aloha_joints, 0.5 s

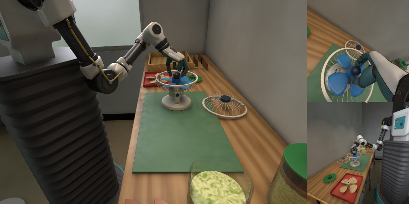R joints 12 8 106 -25 -98 53, 440 -356 177, 0 0 -100, 48 -88 0, 40, tips 15 20 124, 24 74 125, 7 75 126, -10 42 59, -22 40 54. Torso joints 433. Base. Camera -258 -803 490, 66 57 -49, 63 -77 -5
[0.207, 0.131, 1.847, -0.431, -1.703, 0.933, 0.41, 0.015, 0.020, 0.124, 0.024, 0.074, 0.125, 0.007, 0.075, 0.126, -0.010, 0.042, 0.059, -0.022, 0.040, 0.054, 0.433, 0.000, 0.000, 0.000]

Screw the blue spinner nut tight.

[-0.018, 0.626, 2.049, 0.488, -1.307, 0.293, 0.42, 0.015, 0.018, 0.124, 0.024, 0.075, 0.125, 0.006, 0.075, 0.126, -0.010, 0.041, 0.065, -0.022, 0.039, 0.058, 0.433, 0.000, 0.000, 0.000]
